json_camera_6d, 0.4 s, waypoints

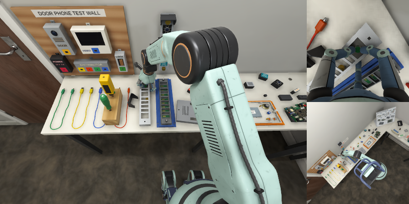R -45 -99 827, -13 40 91, 95 -21 23, 30, tips 0 -16 144, 13 8 144, -32 20 147. Base. Camera 682, 0 -52 -85
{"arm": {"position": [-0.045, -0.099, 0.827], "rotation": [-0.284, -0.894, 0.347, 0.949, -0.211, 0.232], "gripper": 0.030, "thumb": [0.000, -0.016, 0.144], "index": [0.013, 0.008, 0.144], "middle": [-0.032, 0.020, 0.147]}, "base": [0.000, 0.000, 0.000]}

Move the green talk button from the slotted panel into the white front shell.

{"arm": {"position": [-0.048, -0.099, 0.827], "rotation": [-0.281, -0.894, 0.348, 0.950, -0.209, 0.232], "gripper": 0.015, "thumb": [0.000, -0.016, 0.145], "index": [0.013, 0.008, 0.144], "middle": [-0.026, 0.015, 0.145]}, "base": [0.000, 0.000, 0.000]}
